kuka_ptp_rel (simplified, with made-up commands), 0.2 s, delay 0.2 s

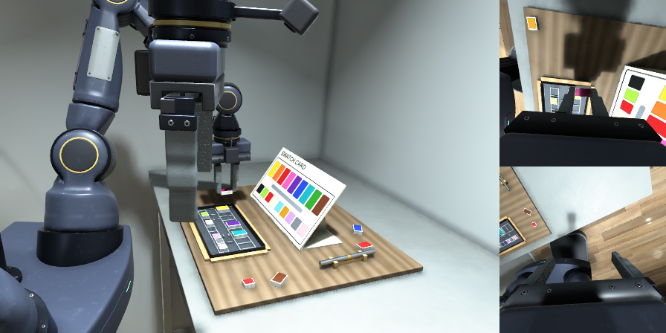R joints -37 -2 -14 97 -19 93 23, 340 -200 288, 0 0 -100, 0 -100 0, 110. L joints 12 7 -7 119 -24 50 108, 343 340 68, 0 0 -100, 93 37 0, 29. Torso joints 429. Base. Camera 385 -518 406, 2 95 -31, 100 -1 4

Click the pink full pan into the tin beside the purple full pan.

R: PTP_REL {A1 0.01, A2 0.00, A3 -0.01, A4 0.15, A5 -0.01, A6 -0.15, A7 0.02}
L: PTP_REL {A1 -0.04, A2 2.37, A3 5.88, A4 0.53, A5 -2.01, A6 -0.24, A7 7.39}
L: GRIP(1.0)
SET_torso({t1 0.8})
